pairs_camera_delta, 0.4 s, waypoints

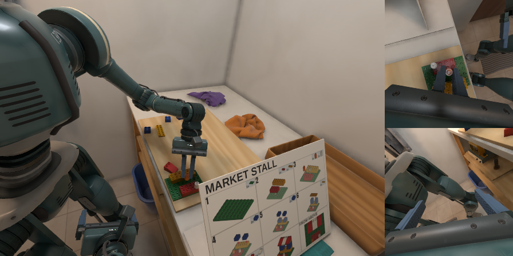R -239 245 512, -45 -14 88, 86 18 47, 110. L -17 155 606, -9 98 15, -100 -10 0, 14. Base. Camera 1361, 8 -82 -57

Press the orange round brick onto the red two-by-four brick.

R: position x=+0 y=+0 z=+0 | L: position x=-6 y=+13 z=-23 rotation rx=-0.3 ry=+4.1 rz=+2.8 grip=-14 | base forward=+0 left=+0 turn_left=+0.0
